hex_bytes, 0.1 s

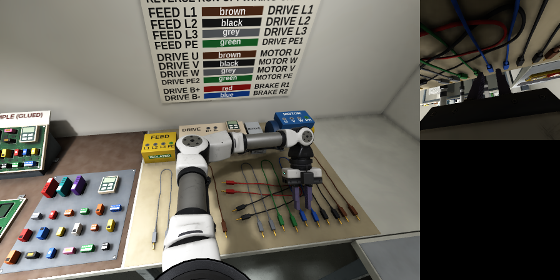R 302 573 295, 3 71 -70, 100 0 4, 26. Base. Head -6 43. Camera 607, 0 69 73, 100 0 0

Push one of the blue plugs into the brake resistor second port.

8078078767F67FD7F4C34800800800800800
